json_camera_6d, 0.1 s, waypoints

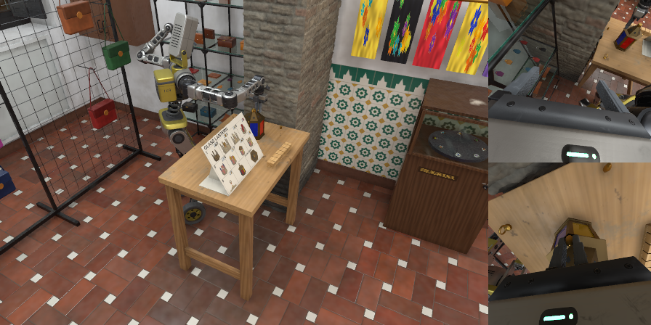R 94 -345 2275, 1 81 59, 83 33 -46, 14. L -382 -847 2536, 76 60 25, -26 64 -72, 110. Base. Camera 1223, -1 -81 -59
{"right": {"position": [0.094, -0.345, 2.275], "rotation": [0.563, -0.494, 0.663, 0.827, 0.326, -0.459], "gripper": 0.014}, "left": {"position": [-0.382, -0.847, 2.536], "rotation": [0.589, -0.487, -0.645, -0.263, 0.639, -0.722], "gripper": 0.110}, "base": [0.000, 0.000, 0.000]}

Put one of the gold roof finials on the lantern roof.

{"right": {"position": [0.093, -0.344, 2.277], "rotation": [0.885, -0.283, 0.370, 0.466, 0.522, -0.714], "gripper": 0.000}, "left": {"position": [-0.382, -0.847, 2.536], "rotation": [0.589, -0.487, -0.645, -0.264, 0.639, -0.723], "gripper": 0.110}, "base": [0.000, 0.000, 0.000]}
